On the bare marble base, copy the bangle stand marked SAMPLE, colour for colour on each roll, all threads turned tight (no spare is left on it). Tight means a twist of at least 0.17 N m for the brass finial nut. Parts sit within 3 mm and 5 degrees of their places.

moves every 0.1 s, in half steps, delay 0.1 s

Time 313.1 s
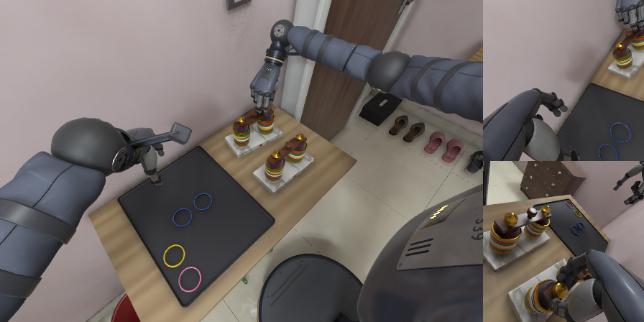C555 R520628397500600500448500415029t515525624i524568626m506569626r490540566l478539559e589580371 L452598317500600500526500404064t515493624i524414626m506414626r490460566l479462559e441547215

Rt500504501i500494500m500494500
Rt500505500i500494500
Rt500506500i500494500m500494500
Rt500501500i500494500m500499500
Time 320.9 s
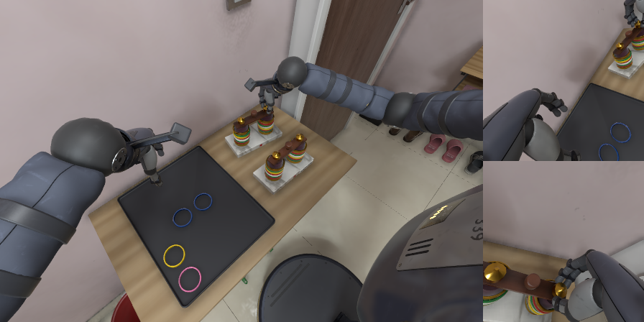C555 R520628397500600500474500596018t514529624i524562625m506561625r490543556l478542551e604602360 L452598317500600500526500404064t515493624i524414626m506414626r490460566l479462559e441548215

R500500500500466500500t500498500i500502500m500503500
R500498500500442500500t500497500i500504500m500504500
R502498501500420500500t500497500
R502498501498406499500m500502500
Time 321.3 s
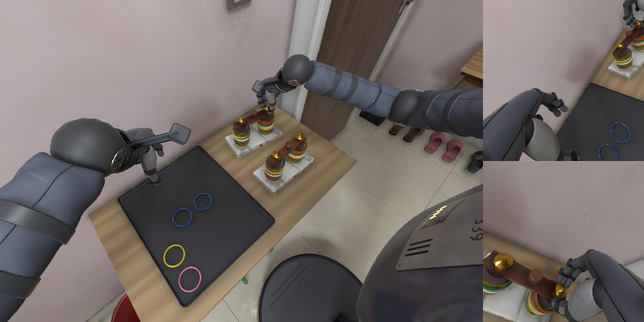C555 R520628397500600501451500587023t514527624i524564625m506564625r490543556l478542551e609600362 L452598317500600500526500404064t515493624i524414626m506414626r490460566l479462559e441548215

R502498501498402499500t500500499i500502500m500503500r500500503l500499501
R500498500499402502500t501500500r500500504l501498505
R500498500499404502500r500499504l500498504
R499498502499404502500r500498506l501498506
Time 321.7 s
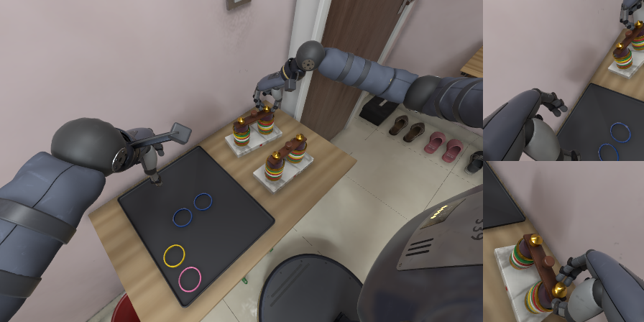C555 R520628397501600500406501533027t514525624i524568625m506568625r490543558l478541552e617593366 L452598317500600500526500404064t515493624i524414626m506414626r490460566l479462559e441548215

R499500502497404501500m501500500
R500500500498402499500r500500502l501499504
R500500500500400500500r500500502
R500500500499406502500
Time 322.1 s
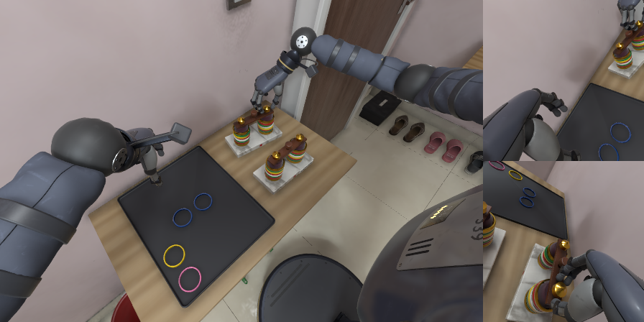C555 R520628397501600500408501462028t515525624i524568625m506568625r490541564l479539558e608588370 L452598317500600500526500404064t515493624i524414626m506414626r490460566l479462559e441548215

R498500499500422500500
R499500497501442498500r500499501
R501500498501468498500m500502500
hold
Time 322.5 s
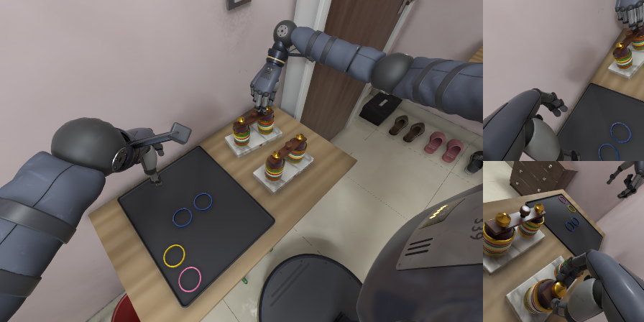C555 R520628397500600500444500417028t515525624i524568625m507567625r490541565l479539559e591581371 L452598317500600500526500404064t515493624i524414626m506414626r490460566l479462559e441548215

R502500501500500500500
hold
Rt500505500i500495500m500496500
hold
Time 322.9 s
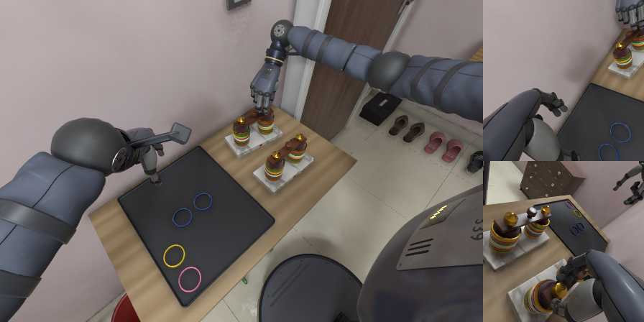C555 R520628397500600500448500415028t515525624i524568625m507569625r490540566l479539559e589580371 L452598317500600500526500404064t515493624i524414626m506414626r490460566l479462559e441548215

Rt500505500i500495500m500495500
R500500500t500505500i500495500m500495500
Rt500499500i499499500m500495500
Rt500502500i499498500m499500500
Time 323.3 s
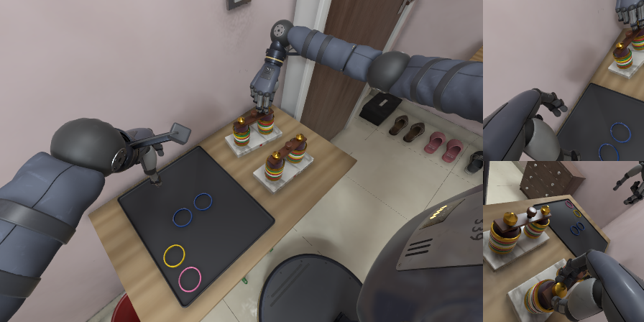C555 R520628397500600500448500415020t515529625i524563626m507564625r490540566l479539559e589580371 L452598317500600500526500404064t515493624i524414626m506414626r490460566l479462559e441548215

Rt501508498i499496499m500498499r500500499
Rt501514496i499493498m500496498r500500497l501501498
R500500500500508500500t501516495i499492497m500494497
R500500500500530500500r500500497l501500497
R500500500500554500500i499491497m499493497r500500497l501500497
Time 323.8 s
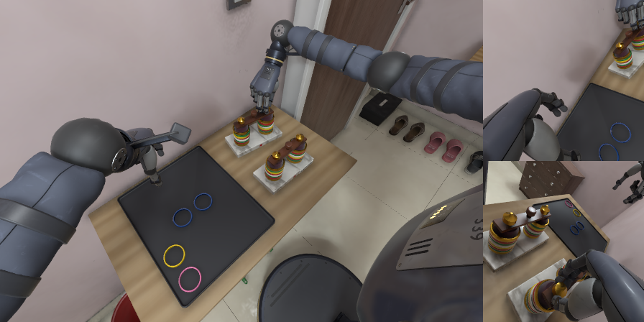C555 R520628397500600500446500416017t515530624i524563626m507563625r490540564l479539558e590581371 L452598317500600500526500404064t515493624i524414626m506414626r490460566l479462559e441548215

R500500500502578501500t502514496m499494498
R500500500502592501500t502510498i499493499m500496499r500500497l500500498e595530493
R502500501499598502500r500501497l500500498
R500500500499598502500t502512497i498493498l500500498
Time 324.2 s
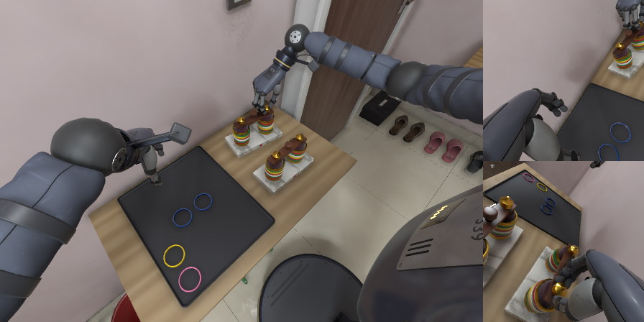C555 R520628397501600501410501456017t514531624i525562626m506562625r490540561l479539555e606587370 L452598317500600500526500404064t515493624i524414626m506414626r490460566l479462559e441547215

R501502498500596500500t503513496i498492497m500494498r500501498l500501498e548524484
R499502497500596500500t503515496i498491497r500501498e524536475
R498502499499598502500l500501499
R498500499499598502500r500501499l500501499
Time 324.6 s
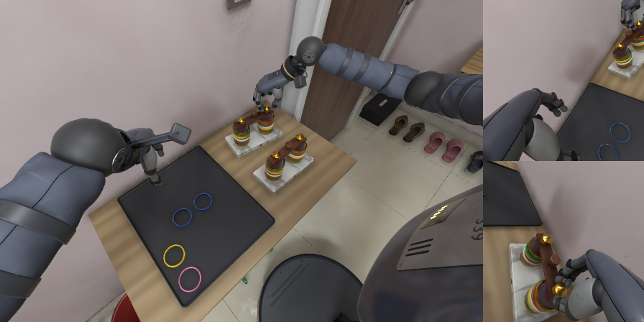C555 R520628397501600501404501527017t514531624i524562626m506562625r490541558l479540552e617593366 L452598317500600500526500404064t515493624i524414626m506414626r490460566l479462559e441547215

R498500499500598500500t503515495r500501499
R497500501501596498500
R499500502501582498500
R500500500501562498500
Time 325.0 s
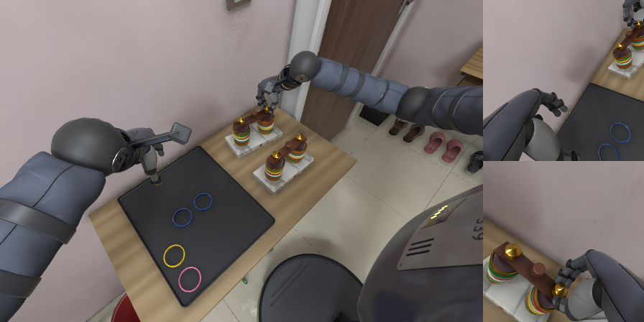C555 R520628397500600500446500584016t514530624i525562626m506562625r490542557l478541552e611600361 L452598317500600500526500404064t515493624i524414626m506414626r490460566l479462559e441547215

R500500500501534498500
R499500502499512497500
Rt505516496r499501499l500501499
hold
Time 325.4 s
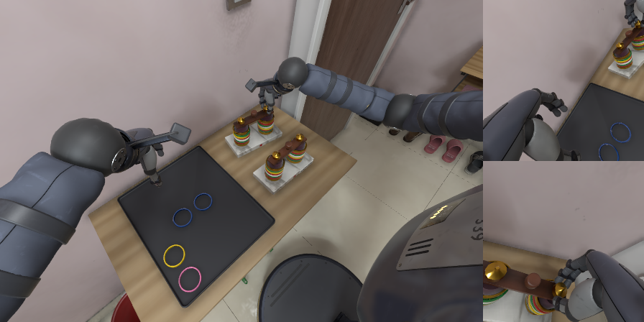C555 R520628397500600501473499596016t514530624i524561626m506561625r490542556l478541552e604602359 L452598317500600500526500404064t515493624i524414626m506414626r490460566l479462559e441547215

Rt503511497i499495498m500496498r500501500
Rt500503499i500498499m500499499r501500500l500499501
R500500500500494500500t499499500i500501500m500501500r501499501
R500500500500472500500t499498500i500502500m500503500
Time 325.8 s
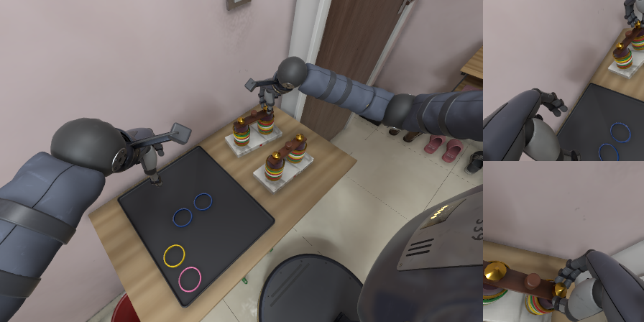C555 R520628397500600501473499596017t514530625i525562625m506561625r490543556l478542551e603602359 L452598317500600500526500404064t515493624i524414626m506414626r490460566l479462559e441547215

R500498500498448499500t500497500i500504500m500504500
R500498500498424499500t500496500i500505500m500505500
R502500501498408499500i499505500r500499504l501498502
R503500499498402499500t501499500m500503500l501499506
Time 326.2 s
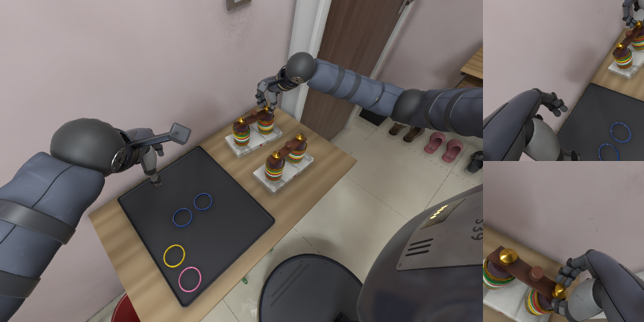C555 R519628397501600500440500580025t514526625i525565625m506566625r491542557l478541552e611600362 L452598317500600500526500404064t515493624i524414626m506414626r490460566l479462559e441547215

R501498498499400502500r499499507l501499505
R500498500499400502500t501501500
R501500503497402501500r499500504l500500502
R501500503497402501500r500500502l500500502
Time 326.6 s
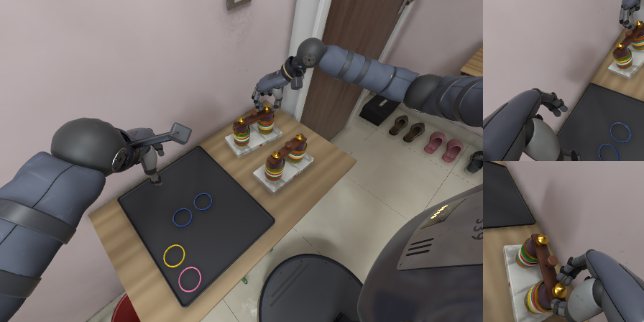C555 R520628397501600501402501519029t515525625i524569625m506568625r490540563l479539557e617592367 L452598317500600500526500404064t515493624i524414626m506414626r490460566l479462559e441547215

R498502499499400502500r500500502
R498502499500400500500
R498500499500404500500l501500501
R499498497500418500500
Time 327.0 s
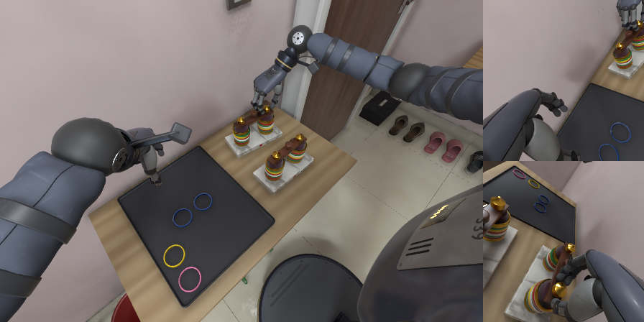C555 R520628397500600500415500447029t515525625i524569625m506568625r490540566l478539559e603587370 L452598317500600500526500404064t515493624i524414626m506414626r490460566l479462559e441547215

R500500496498438499500m500502501
R501500498501468498500
R500500500501490498500
hold
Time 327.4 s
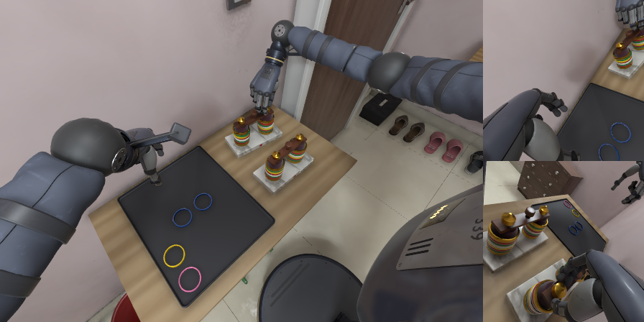C555 R520628397500600500447500415028t515525625i524569625m506568625r490540566l479539560e589581370 L452598317500600500526500404064t515493624i524414626m506414626r490460566l479462559e441547215

hold
hold
Rt500502500i500499500m500499500
Rt500506500i500495500m500495500
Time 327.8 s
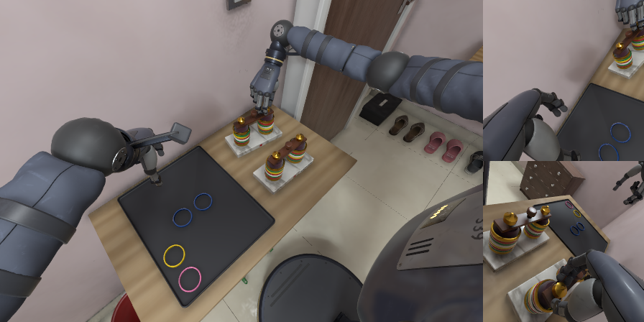C555 R520628397500600500448500415029t515525625i524569625m506569625r490540566l479539560e589580370 L452598317500600500526500404064t515493624i524414626m506414626r490460566l479462559e441547215

hold
Rt500506500i500495500m500495500
Rt500500499i500495500m500494500
Ri500497500
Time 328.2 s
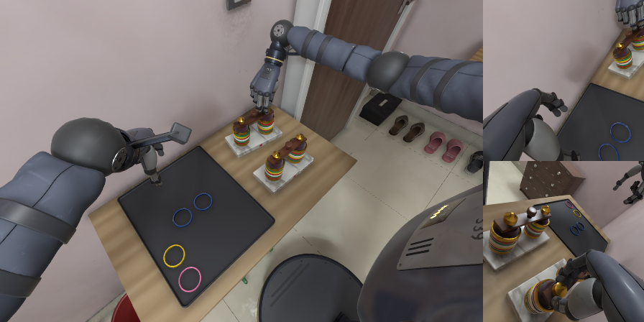C555 R520628397500600500448500415020t515529625i524564626m506564626r490540566l479539560e589580370 L452598317500600500526500404064t515493624i524414626m506414626r490460566l479462559e441547215

Rt501507498i499498499m500498499
Rt501514497i499496498m500497497r500500497l500500498
Rt502519495i499494498m500495497
R500500500500516500500r500500497l501500497
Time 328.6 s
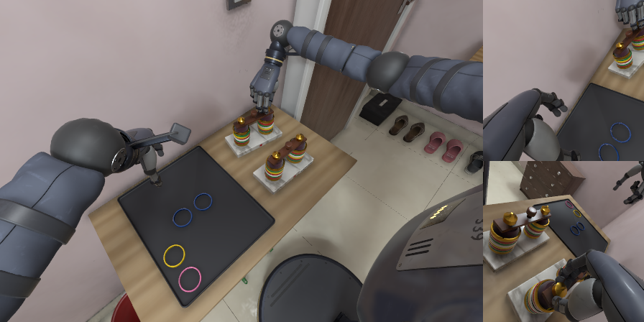C555 R520628397500600500448500415018t514530624i524563625m506562625r490540565l479539559e589580370 L452598317500600500526500404064t515493624i524414626m506414626r490460566l479462559e441547215

R501500498500540500500t502515496i499493498r500500497l501500497
R501500498502564501500r500500497
R501500498502586501500r500500497l500500498
R501500498499596502500t503515496r500500497l500500498
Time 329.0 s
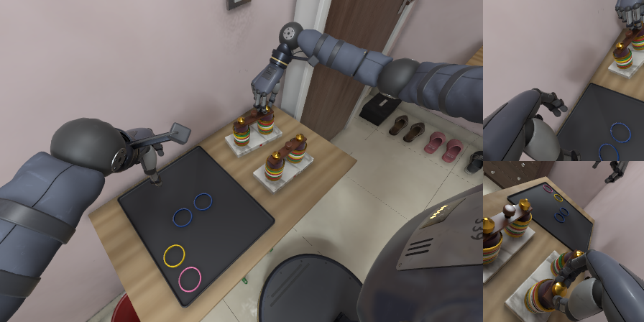C555 R520628397501600501421501439017t514531624i524563625m507562625r490540561l479539555e598585370 L452598317500600500526500404064t515493624i524414626m506414626r490460566l479462559e441547215

R501500498499598502500
R498500499500598500500m499493497r500501497l500501498
R498500499500596500500
R499500497499596502500
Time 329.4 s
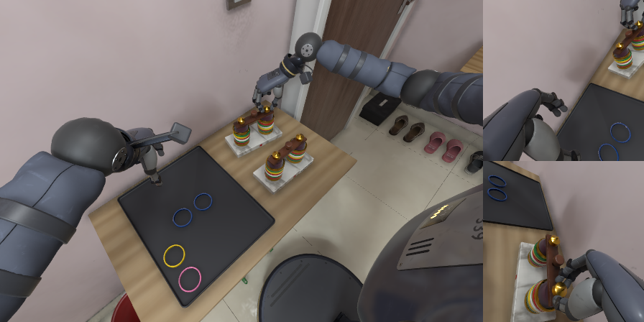C555 R520628397501600500400501508017t514531624i524563625m506562625r490541558l479540553e615591368 L452598317500600500526500404064t515493624i524414626m506414626r490460566l479462559e441547215

R498500499500598500500r500501498l500501499
R498500499500598500500
R498500499502600501500
R497500501503592499500r499502499l500501499
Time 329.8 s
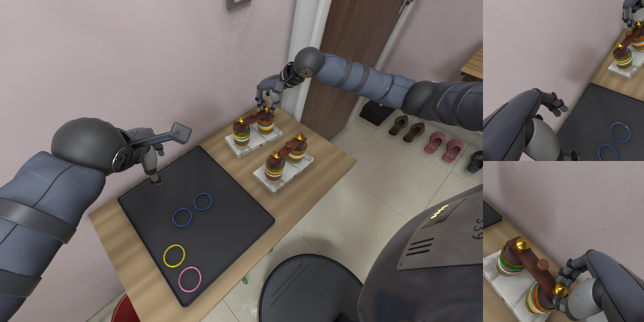C555 R520628397500600499431500573017t514531624i524563625m506562625r490542556l478541552e616596364 L452598317500600500526500404064t515493624i524414626m506414626r490460566l479462559e441547215

R497500501501576498500
R497500501501550498500
R499500502501522498500
hold
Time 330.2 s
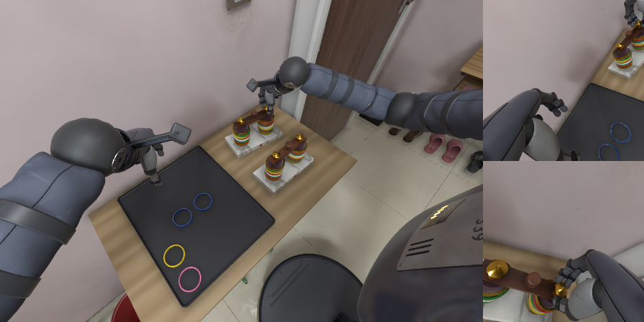C555 R520628397499600500472499596017t514531624i524563625m506562625r490543556l478542551e605602360 L452598317500600500526500404064t515493624i524414626m506414626r490460566l479462559e441547215

hold
Rt503511497i499495498m500496498
R497500501501496498500t501504499i500498499m500499499
R497500501501476498500t500499500i500501500m500501500
R499498502499450497500t500498500i500502500m500502500
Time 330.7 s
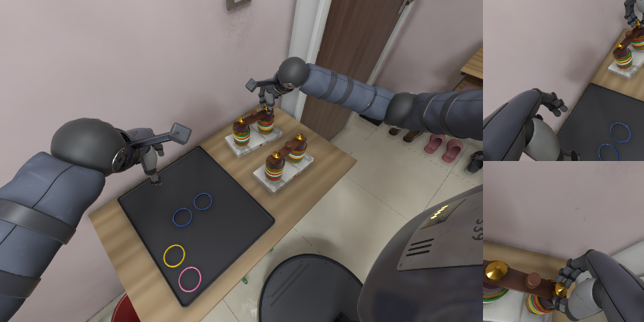C555 R520628397500600501472499596017t514530624i524563625m506562625r490543556l478542551e604602360 L452598317500600500526500404064t515493624i524414626m506414626r490460566l479462559e441547215

R499498502498426499500t500497500i500504500m500503500
R502498501500410500500t500496500i500505500m500504500e559464525
R504498502500402500500i500503500
R504498502498400499500r500499502l500499501
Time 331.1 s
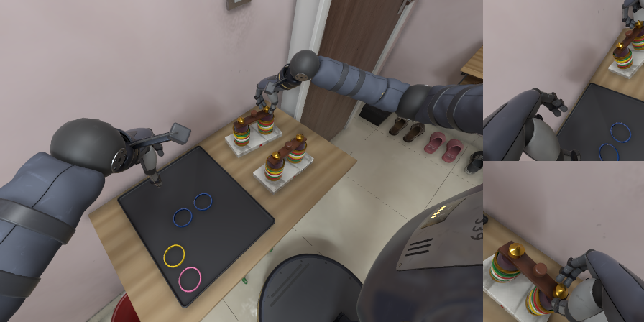C555 R519628397500600500435500576024t514527625i524566625m506565625r490543556l478542551e614597364 L452598317500600500526500404064t515493624i524414626m506414626r490460566l479462559e441547215

R501500503498402499500m500501500r500498504l501498503
R499500502499404502500t501500500r501497505l501498506
R499500502499404502500r500499506l501499503
R500500500500402500500l500500502
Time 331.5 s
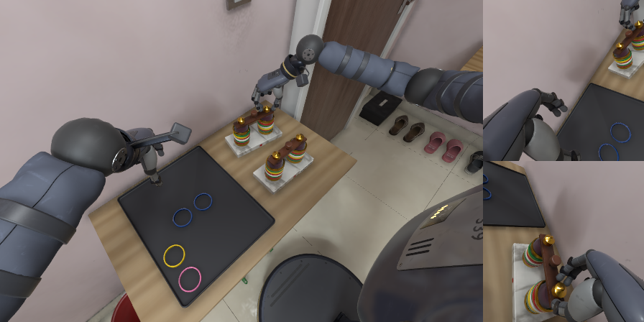C555 R520628397501600501400501503028t514525625i524568625m506568625r490541559l478540554e616590368 L452598317500600500526500404064t515493624i524414626m506414626r490460566l479462559e441547215

R500500500498402499500r500500504l500500502
R500502500498402499500r500500502
R498500499500416500500r500500502
R499500497500434500500r500500502l500500502
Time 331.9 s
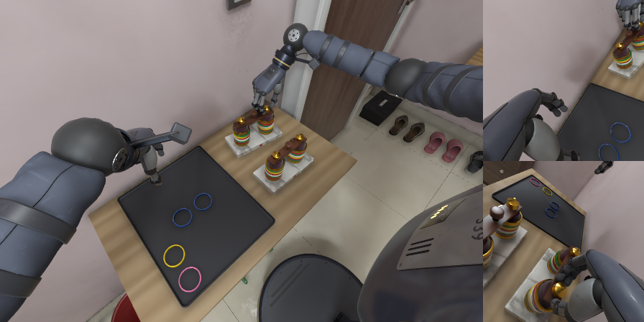C555 R520628397500600500418500443028t515525625i524568625m506568625r490541564l478540557e600584371 L452598317500600500526500404064t515493624i524414626m506414626r490460566l479462559e441547215

R499500497500460500500m501503501
R501500498m501503501
R502500501501498498500l501499501
R504502502m500501500
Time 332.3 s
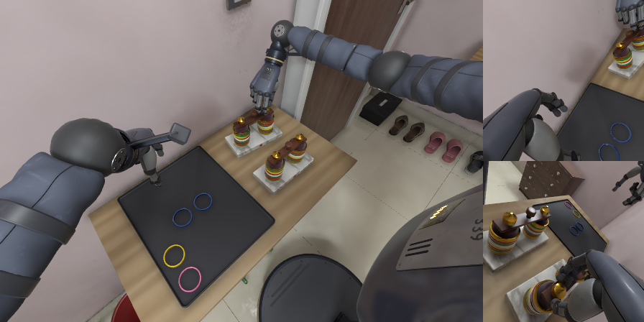C555 R519628397499600500448499415028t515525625i524568625m506568625r490541566l478540559e590580371 L452598317500600500526500404064t515493624i524414626m506414626r490460566l479462559e441547215

Rm500499500
hold
Rt500506500i500496501m500494500
hold
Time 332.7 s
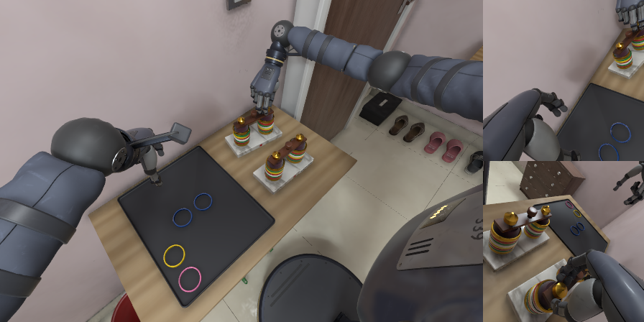C555 R520628397500600500448500415028t515525625i524568625m507568626r490540566l479539560e590580371 L452598317500600500526500404064t515493624i524414626m506414626r490460566l479462559e441547215

Rt500506500i500495500m500494500
Rt500500499i500493500m500494500
Ri500493499m500499499
Rt500504499i500498499m500497499
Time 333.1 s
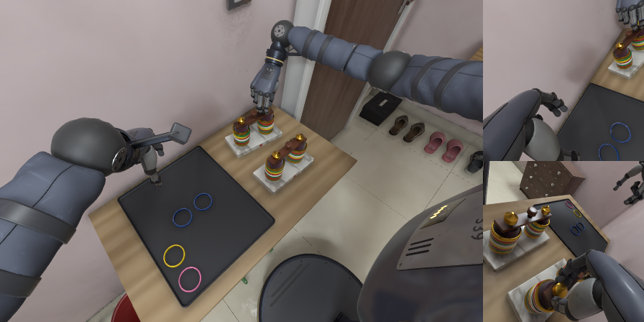C555 R520628397500600500448500415020t515529625i524563626m507563626r490540566l479539560e590580371 L452598317500600500526500404064t515493624i524414626m506414626r490460566l479462559e441547215

Rt501512498i499498498m499496498r500500498l500500499
Rt501515497i499497498m499495498r500500497l501500497
R500500500500512500500t501513497i499495499
R498500499500534500500m500494498r500500497l501501497
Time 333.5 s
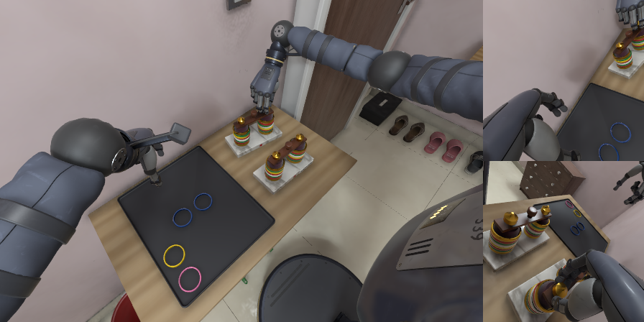C555 R520628397500600500448500415018t515530624i524562625m506563626r490540565l479539559e590580371 L452598317500600500526500404064t515493624i524414626m506414626r490460566l479462559e441547215

R498500499500560500500t501511497r500500497l501500497
R500500500500582500500t501512497i499494498
R500500500500594500500r500500497l500500498
R500500500500598500500
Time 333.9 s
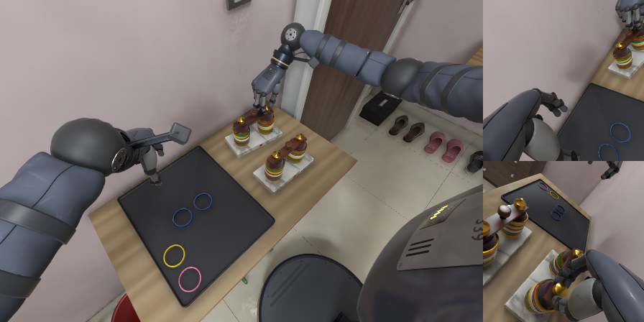C555 R520628397501600500418501443017t515530624i524562626m506562626r490540561l480539555e602586370 L452598317500600500526500404064t515493624i524414626m506414626r490460566l479462559e441547215

R500500500499598502500t502513496i498494498m500493497r500501497l500500498
R500500500501596503500t502515496i498493498l500501498
R500500500499594502500m499492497r500501498
R500500500499594502500r500501498
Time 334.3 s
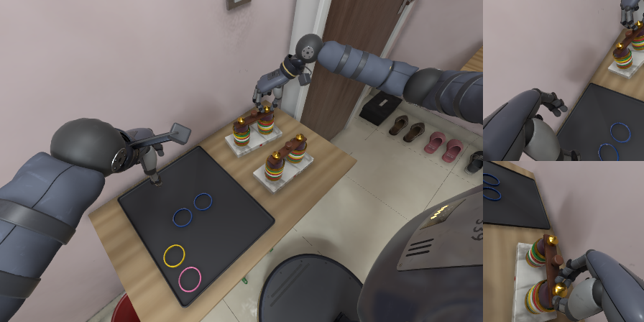C555 R520628397501600501401501513017t515530624i524562625m507562626r490541558l479540553e617591368 L452598317500600500526500404064t515493624i524414626m506414626r490460566l479462559e441547215

R500500500500596500500l500501499
R499500502500598500500r499501499
R499500502500594500500
R499500502501580498500
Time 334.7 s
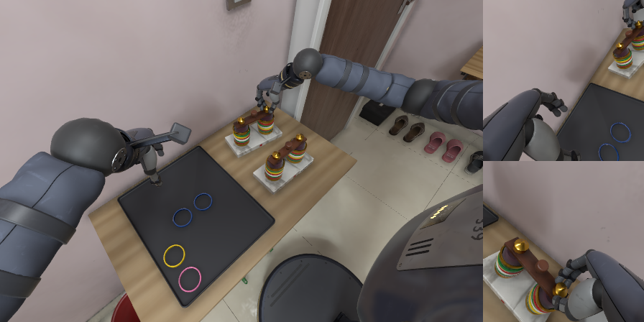C555 R520628397500600500434500575017t515530625i524562626m506562626r490542557l478541551e614597364 L452598317500600500526500404064t515493624i524414626m506414626r490460566l479462559e441547215

R499500502501560498500
R502500501501532498500
R502500501
Rt502513496i499495498m500494497r500501499l500501500
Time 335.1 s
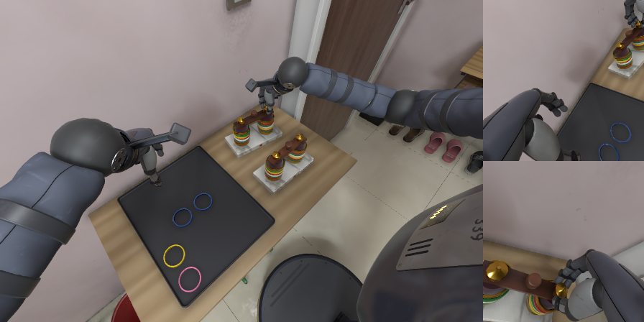C555 R520628397499600501473499596017t514530625i524561626m506562626r490542557l478541551e605601361 L452598317500600500526500404064t515493624i524414626m506414626r490460566l479462559e441547215

Rt502511497m500495498
Rt501507498i499497499m500497498
Rt500502500i500499500m500499500r500499500l500499500
R502500501500492500500t500499500i500501500m500501500
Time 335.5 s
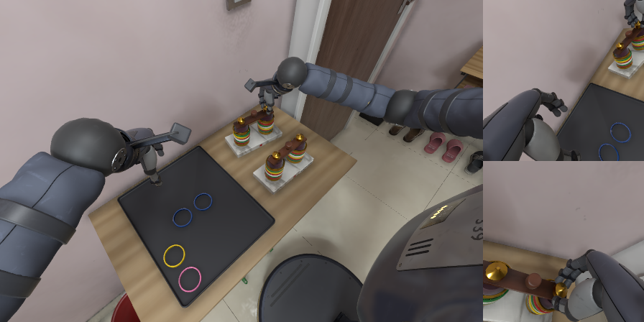C555 R520629397500600500473500596018t515530625i524562625m506562626r490543556l478542551e604601361 L452598317500600500526500404064t515493624i524414626m506414626r490460566l479462559e441547215

R502500501500468500500t500498500i500502500m500502500
R500500500498442499500t500497500i500503500m500504500e547480518
R500498500498418499500t500496500i500506500m500506500r500500501l501500501
R500498500500402500500t500497500i500504500m500504500r500498503l501499504
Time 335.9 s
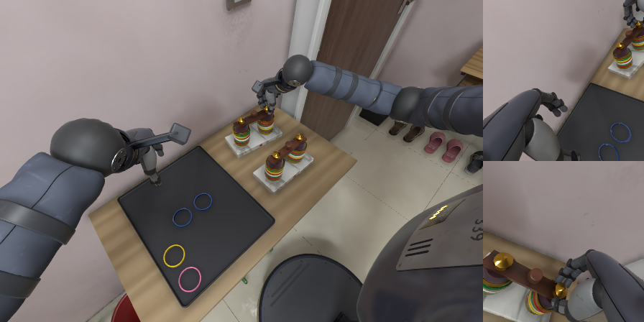C555 R520629397501600500452500588022t515527625i524564626m506564626r490542556l478541551e610598363 L452598317500600500526500404064t515493624i524414626m506414626r490460566l479462559e441548215

R500496500499396502500t500499500r500499506l501499503
R501496498499398502500l501499506e528442532
R500498500499404502500r500500503e509426539
R501498503497410501500r500500502l500499504e487442529
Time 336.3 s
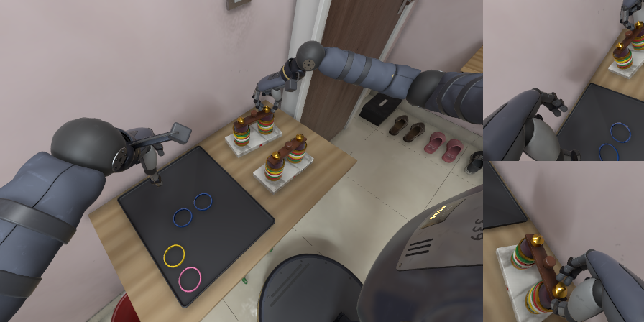C555 R520628397501600501405501531029t515525625i524568626m506568626r490540561l479540555e618589368 L452598317500600500526500404064t515493624i524414626m506414626r490460566l479462559e441548215

R501498503497410501500r500500502l500500502
R498498499497406501500r500500502
R498500499497402501500r500500502
R498500499499398502500r500500502
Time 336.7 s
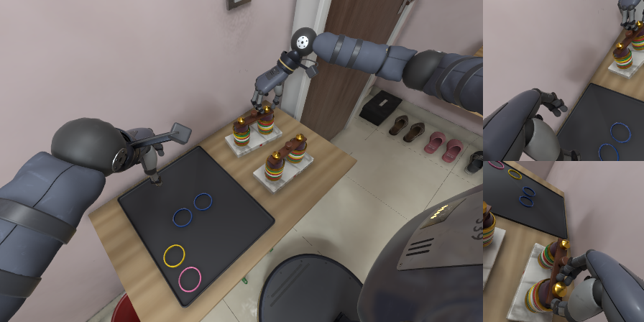C555 R520628397501600500407501463029t515525625i524568626m506568626r490540564l478539559e611581373 L452598317500600500526500404064t515493624i524414626m506414626r490460566l479462559e441547215

R498500499500404500500
R497502497500420500500m501502500
R499500497501446498500
R501498498501476498500
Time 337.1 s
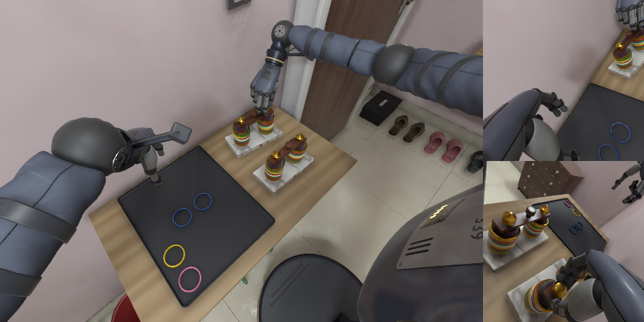C555 R520628397499600500452499412029t515525625i524568626m506568626r490540566l479540559e589576372 L452598317500600500526500404064t515493624i524414626m506414626r490460566l479462559e441547215

hold
hold
hold
Rt500507500i500494500m500495500
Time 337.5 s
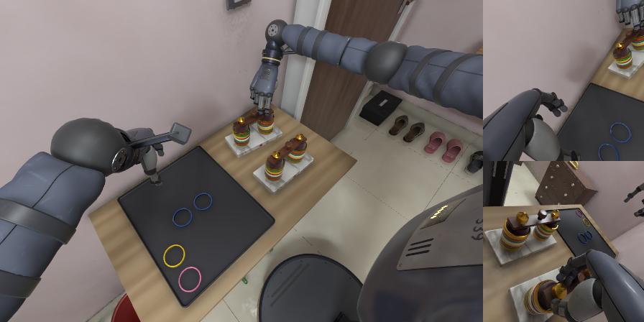C555 R520628397500600500462500408029t515525625i524568626m507569625r490540566l479540559e585575371 L452598317500600500526500404064t515493624i524414626m506414626r490460566l479462559e441547215

R500500500
Rt500507500i500494500m500495500
Rt500501499i500494500m500495500
Ri500499500m500495500
